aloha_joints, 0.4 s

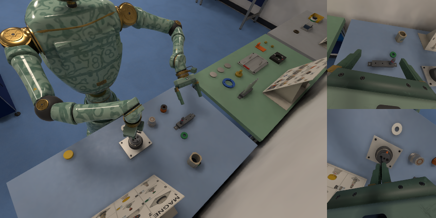R joints 82 9 -75 69 113 -119 59, 540 -37 137, 0 0 -100, -63 78 0, 4. L joints 43 68 -49 117 45 -55 -115, 554 321 160, 82 -12 -57, -15 -99 0, 110. Torso joints 369. Base. Camera 846 -204 855, -38 42 -82, 63 77 10
[0.750, 1.183, -0.864, 2.048, 0.780, -0.952, -2.006, 1.00, 1.426, 0.156, -1.310, 1.199, 1.975, -2.084, 1.024, 0.04, 0.369, 0.000, 0.000, 0.000]

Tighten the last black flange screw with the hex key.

[0.748, 1.182, -0.864, 2.047, 0.777, -0.950, -2.006, 1.00, 1.364, 0.119, -1.198, 1.201, 1.935, -2.203, 0.323, 0.00, 0.369, 0.000, 0.000, 0.000]
